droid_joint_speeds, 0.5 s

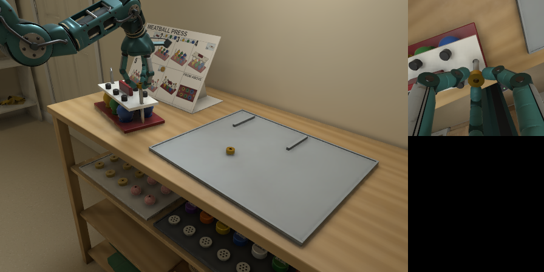R joints -56 31 81 21 -78 149, 342 452 155, 0 0 -100, -2 -100 0, 23, tips 0 -20 152, 17 10 152, -18 10 152. Torso joints 822. Base. Camera 688 -437 468, -13 87 -47, 98 17 3

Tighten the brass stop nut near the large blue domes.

[0.10, 0.49, -0.93, 0.57, -0.86, -1.97, 0.82, 0.000, -0.004, 0.000, 0.007, 0.005, 0.000, -0.004, 0.002, 0.000, 0.000, 0.000, 0.000, 0.000]
